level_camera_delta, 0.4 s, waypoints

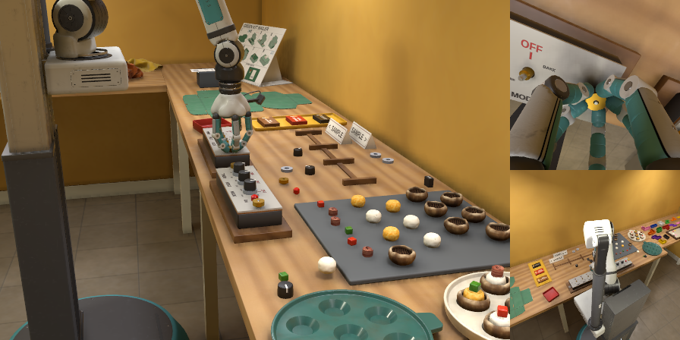R -68 454 1525, 0 100 1, -34 1 -94, 19, tips 0 -16 146, 16 -6 145, 14 12 146, -7 17 146, -16 -5 145. Base. Camera 528, 0 32 95, 100 1 0

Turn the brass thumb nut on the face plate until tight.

R501501498500598500484t500512493i485512490m476490487r505477488l520501489 B500500500
